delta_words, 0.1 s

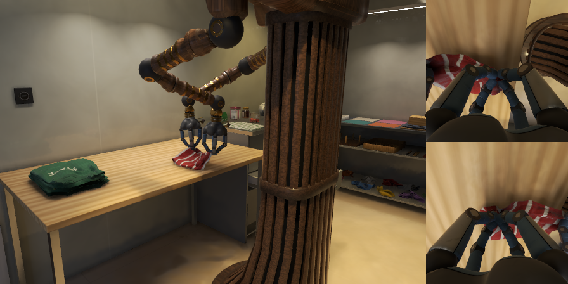R -127 436 1796, 7 99 -7, 2 -7 -100, 4, tips 0 -10 176, 5 2 172, 0 13 176, -9 -1 174. L 3 434 1655, -7 99 7, 100 7 2, 6, tips 0 14 173, 12 1 172, 0 -12 173, -15 1 174. Base. Camera 1319, 0 22 98, 100 0 0

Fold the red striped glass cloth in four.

R left 5 up 13 near 5 tipnear 1 tipright 1 close 4t500525481i471499475m499463469r533501472 L left 3 up 12 near 3 tipleft 1 close 6t500481486i469499477m500530476r533500475 B500500500
